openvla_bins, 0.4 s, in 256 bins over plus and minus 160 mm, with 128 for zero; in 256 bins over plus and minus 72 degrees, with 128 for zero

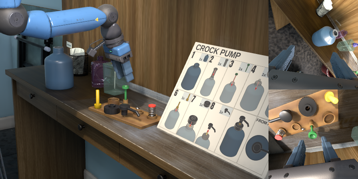R -32 -47 1476, 26 86 45, -60 -23 77, 43. L -521 -243 1674, 48 62 61, 87 -29 -39, 94. Base. Camera 483, 1 -96 -27

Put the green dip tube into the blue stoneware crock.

129 142 134 127 128 128 116 128 128 128 128 128 128 255 128 128 128
